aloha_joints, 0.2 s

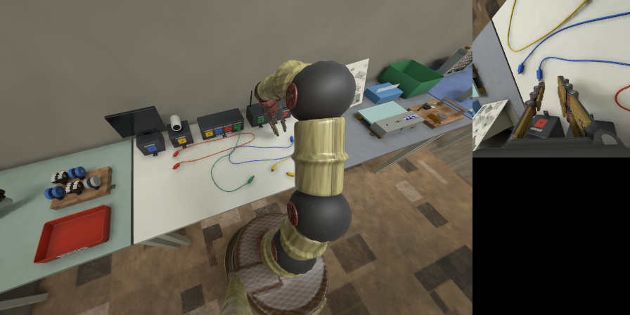R joints 7 14 23 91 -33 57 22, 581 -199 92, -8 -46 -89, 14 88 -46, 30. Torso joints 66. Base. Camera 45 175 745, 53 -12 -84, -22 -98 0
[0.128, 0.249, 0.410, 1.585, -0.580, 1.003, 0.377, 0.23, 0.066, 0.000, 0.000, 0.000]

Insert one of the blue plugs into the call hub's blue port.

[0.161, 0.273, 0.445, 1.586, -0.695, 0.997, 0.487, 0.23, 0.066, 0.000, 0.000, 0.000]
